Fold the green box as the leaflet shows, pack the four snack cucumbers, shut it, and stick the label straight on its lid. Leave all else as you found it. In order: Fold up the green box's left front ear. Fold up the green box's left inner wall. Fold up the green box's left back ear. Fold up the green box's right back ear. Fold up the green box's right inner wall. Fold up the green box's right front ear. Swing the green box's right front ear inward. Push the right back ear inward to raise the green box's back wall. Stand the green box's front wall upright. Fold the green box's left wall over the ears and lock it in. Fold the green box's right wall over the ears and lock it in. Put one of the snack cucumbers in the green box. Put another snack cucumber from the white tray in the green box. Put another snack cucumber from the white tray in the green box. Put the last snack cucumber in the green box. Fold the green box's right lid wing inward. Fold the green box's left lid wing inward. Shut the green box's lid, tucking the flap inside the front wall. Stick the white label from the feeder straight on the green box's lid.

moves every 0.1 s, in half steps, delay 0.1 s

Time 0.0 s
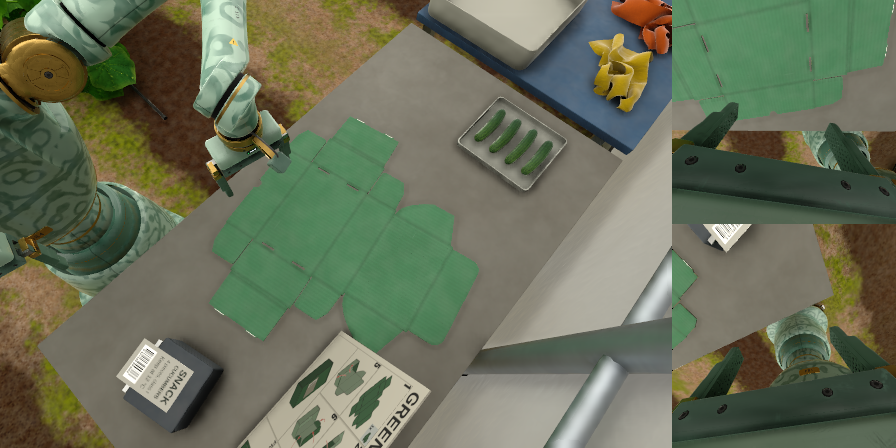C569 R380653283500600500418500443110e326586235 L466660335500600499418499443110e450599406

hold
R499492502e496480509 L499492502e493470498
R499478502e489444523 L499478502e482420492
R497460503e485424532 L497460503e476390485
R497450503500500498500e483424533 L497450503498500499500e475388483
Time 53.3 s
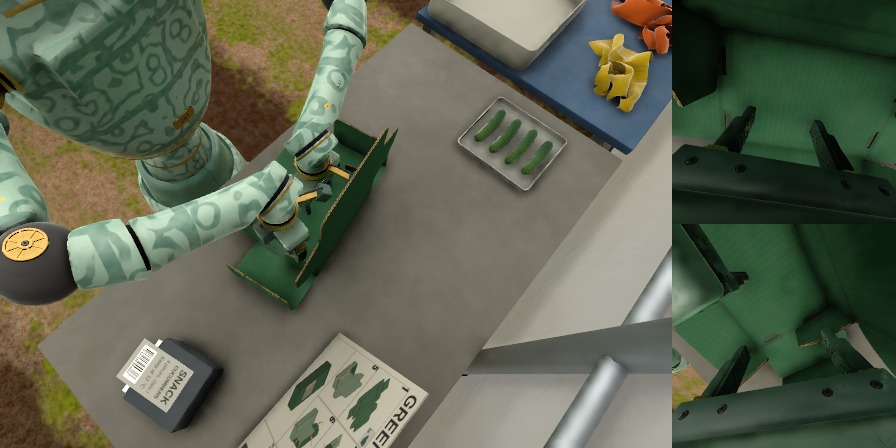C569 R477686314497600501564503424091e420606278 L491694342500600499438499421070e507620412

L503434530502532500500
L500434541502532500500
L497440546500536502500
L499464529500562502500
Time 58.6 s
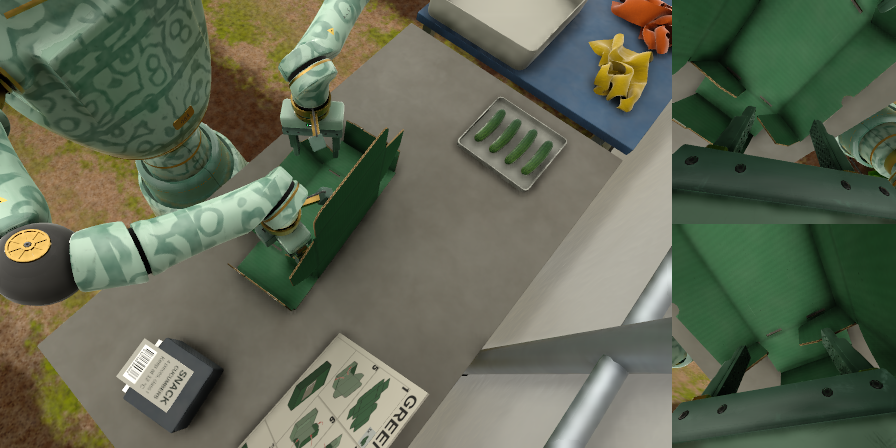C569 R477686313493600504565507424091e420607278 L490675357502600492400502504070e513614429

L446506499494464499500
L448508496496466499500
L446514491496466501500
L445520487494464501500e488510460
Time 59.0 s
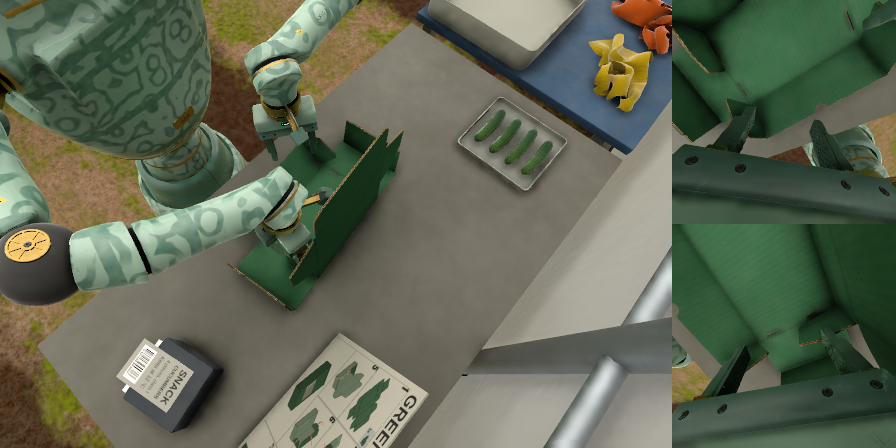C569 R477686313493600504565507424091e420607278 L478677357506599489403503477070e512613425

L443520487494464499500e485512454
L445520487496464499500e481510449
L447522484496464499500
L453524483494464499500
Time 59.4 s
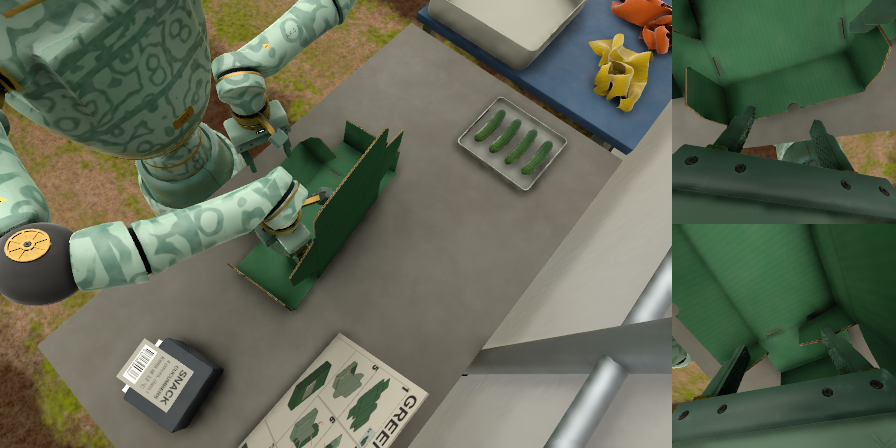C569 R477686313493600504565507424091e420607278 L464681354510599488414502449070e507615411

L464528480494464499500
L475530475494464499500
L479530474494466499500
L481532474496468499500
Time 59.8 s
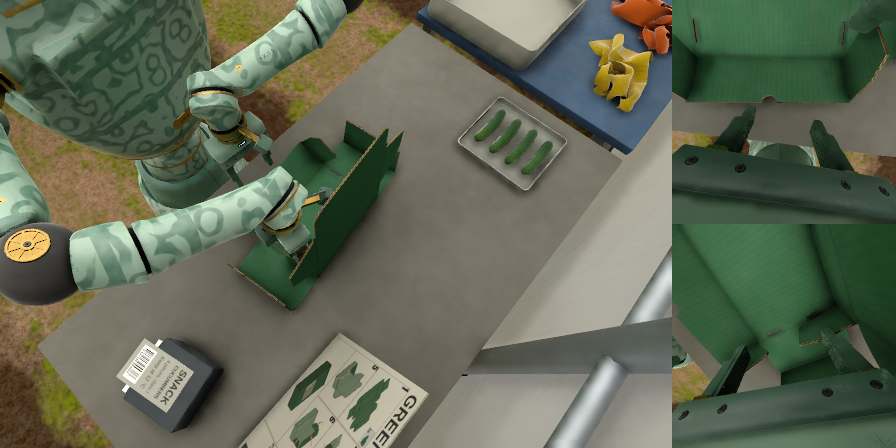C569 R477686313494600504565507424091e420607278 L456688349514598487432500427070e502618401

L487542472498476499500
L493548473498488500500
L498532484
hold
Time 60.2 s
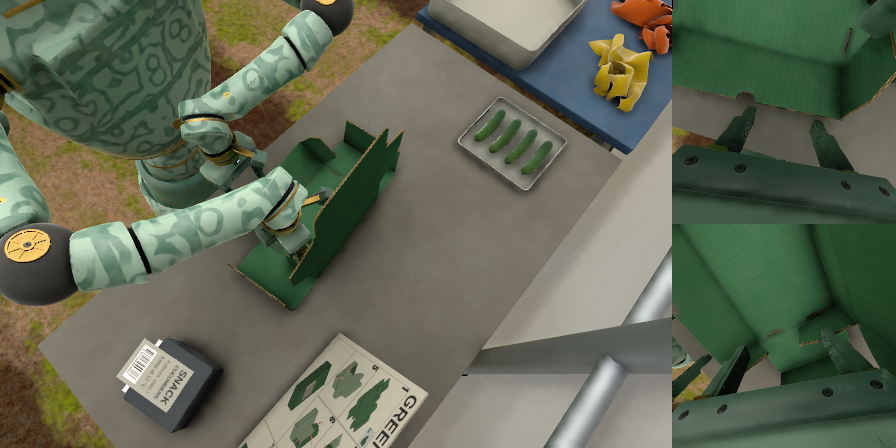C569 R477686313494600504565507424091e420607278 L454696344517598488443500418070e498623396

hold
L502500500
L503500497
L514492490498500499500
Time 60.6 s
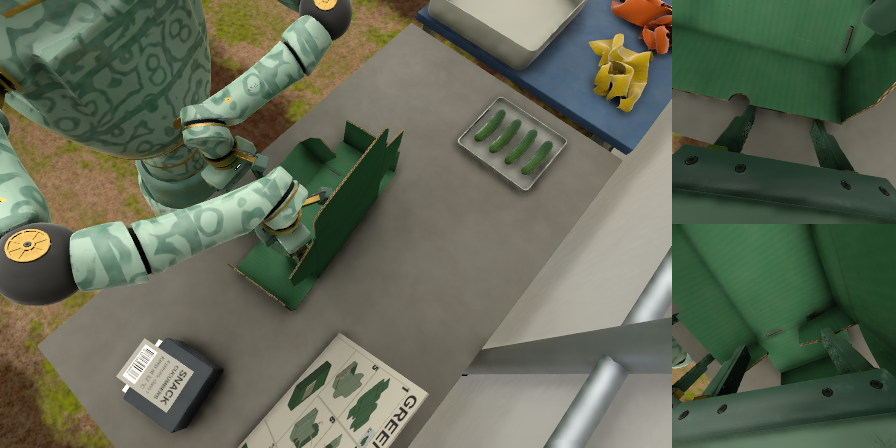C569 R477686313494600504565507424091e420607278 L454697344517598487443499418070e497624397

L524484482495498495500
L533478475491500490500
L540476470487500482500
L542482471484498477500
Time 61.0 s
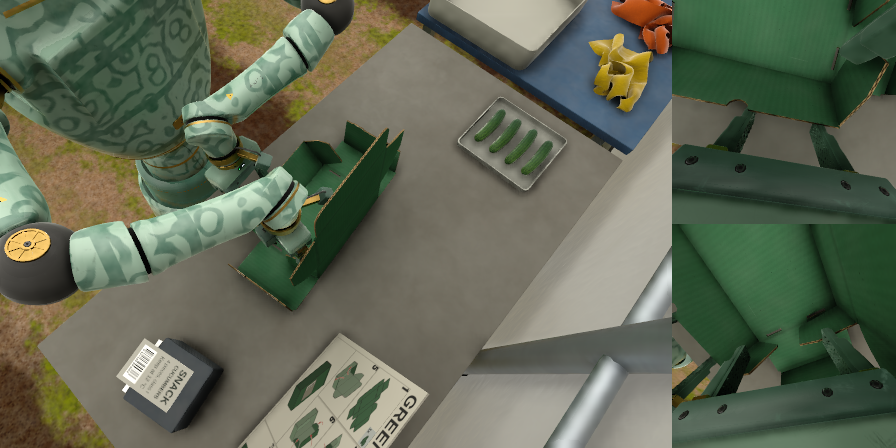C569 R477686313494600504565507424092e420607278 L460692339524595481443498418069e498621397

L537490474483498473500
L535494475481500472500
L532498478481500474500
L521500485488498484500
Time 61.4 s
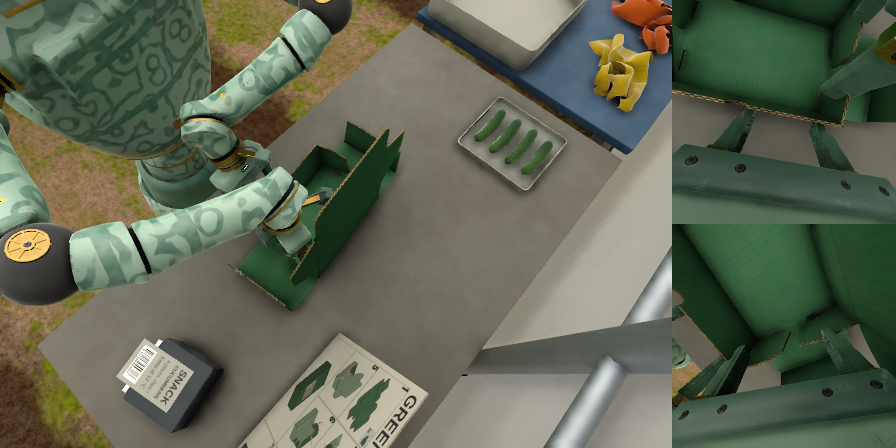C569 R477686313494600504565507424092e420607278 L466691335540587470443498418070e497620395

L509502494
hold
hold
R493516496506486507500
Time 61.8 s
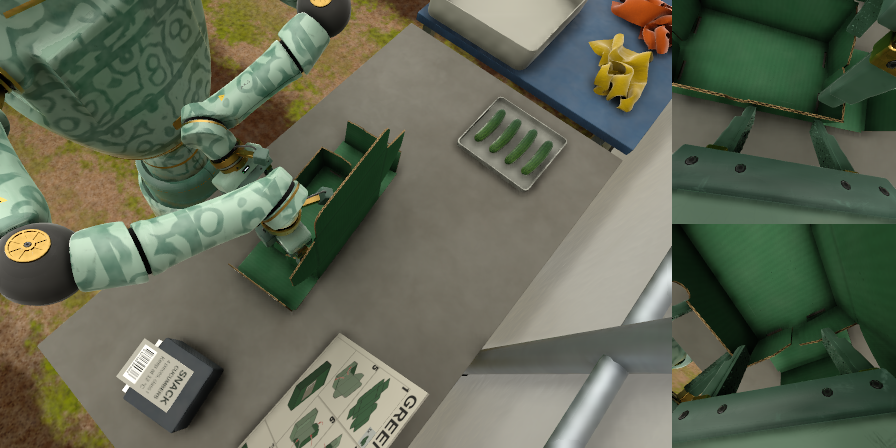C569 R477686313494600504565507424092e420607278 L468691334544584468443498418070e497620394

R490516492507472504500
R491518490507468504500
R489518490507470504500
R492520494502480501500
